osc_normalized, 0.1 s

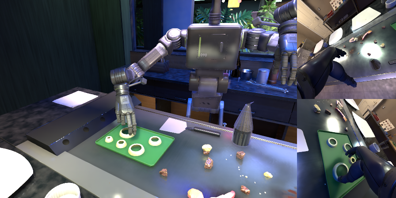R 583 -313 865, 0 0 -100, 85 53 0, 80, tips 15 -1 124, 24 95 126, 6 94 125, -10 40 66, -21 39 60. L 503 222 1099, 0 0 -100, -100 0 0, 96, tips 15 12 123, 21 -106 124, 4 -106 125, -13 -107 122, -28 -104 102. Base. Camera 1230 -23 1296, -88 -28 -40, -29 96 -3

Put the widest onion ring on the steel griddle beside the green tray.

[-0.010, -0.030, -0.007, 0.000, 0.000, 0.000, -0.68, 0.000, 0.000, 0.000, 0.000, 0.000, 0.000, 0.000, 0.000, 0.000, 0.000, 0.000, 0.000, 0.000, 0.000, 0.000, 0.000, 0.000, 0.000, 0.000, 0.000, 0.000, -1.00, 0.000, 0.000, 0.000, 0.000, 0.000, 0.000, 0.000, 0.000, 0.000, 0.000, 0.000, 0.000, 0.000, 0.000, 0.000, 0.000, 0.000, 0.000]
